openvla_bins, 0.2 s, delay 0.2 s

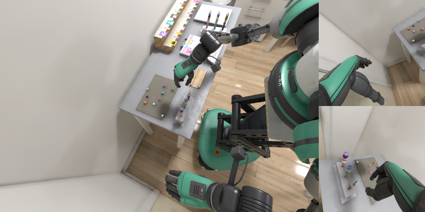R 114 -103 681, 12 47 87, -96 27 -2, 12, tips 15 28 124, 15 66 126, 6 44 73, -10 40 66, -22 39 59. L 93 236 458, 10 39 92, 97 16 -17, 96, tips 15 12 123, 21 -106 124, 4 -106 125, -13 -107 122, -28 -104 102. Base. Camera 1537, -10 -39 -92

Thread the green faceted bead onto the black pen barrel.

116 121 154 127 125 123 31 128 128 128 128 128 128 128 127 129 128 128 128 128 128 128 128 128 128 128 128 128 255 128 128 128 128 128 128 128 128 128 128 128 128 128 128 128 128 128 128
